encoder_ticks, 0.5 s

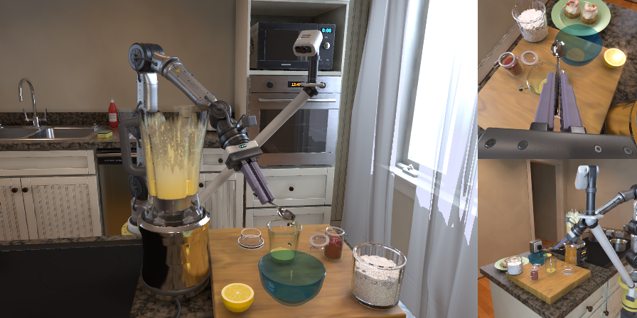R joints -47 3 -8 129 -54 16 -107, 344 295 185, 65 37 -67, 41 -90 -11, 6. Camera 1061 137 464, -96 13 -25, 13 99 1
1510,2084,1954,3514,1431,2227,832,6

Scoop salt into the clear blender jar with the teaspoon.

1476,2305,1915,3173,1741,2451,470,0
